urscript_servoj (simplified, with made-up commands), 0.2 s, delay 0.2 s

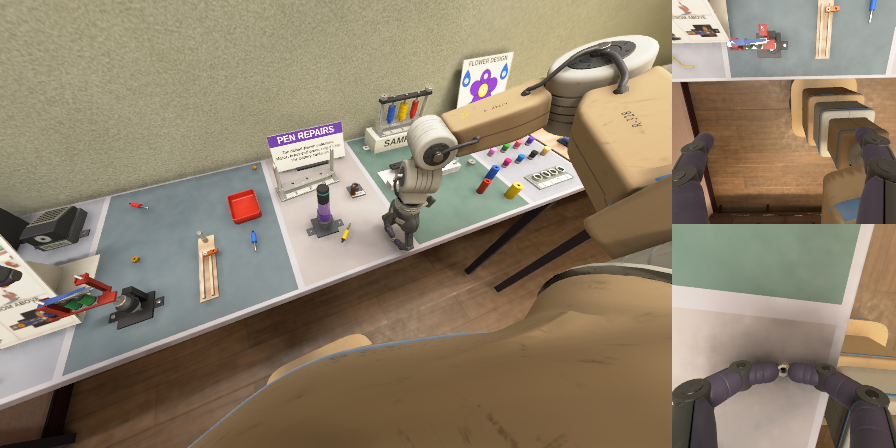R joints 98 44 -123 113 -62 -6 -27, 336 -309 821, 0 0 -100, -100 -5 0, 7, tips 0 -13 130, 0 11 131. L joints 163 38 -124 118 -82 54 -113, 283 298 1166, 0 0 -100, 0 -100 0, 126, tips 0 75 146, 0 -74 147. Torso joints 496. Base. Camera 89 -28 1356, 55 -23 -81, -38 -92 0
right: servoj([1.7161, 0.7641, -2.1416, 1.9735, -1.0866, -0.1043, -0.4630])
right: rq_move(241)
right: set_thumb([0.000, -0.013, 0.130])
right: set_index([0.000, 0.011, 0.131])
left: servoj([2.8495, 0.6647, -2.1589, 2.0670, -1.4384, 0.9411, -1.9747])
left: rq_move(0)
left: set_thumb([0.000, 0.075, 0.146])
left: set_index([0.000, -0.074, 0.147])
set_torso([0.496])
set_base([0.000, 0.000, 0.0000])

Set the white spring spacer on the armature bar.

right: servoj([1.7257, 0.7657, -2.1378, 1.9807, -1.0951, -0.0974, -0.4571])
right: rq_move(255)
right: set_thumb([0.000, -0.010, 0.128])
right: set_index([0.000, 0.006, 0.127])
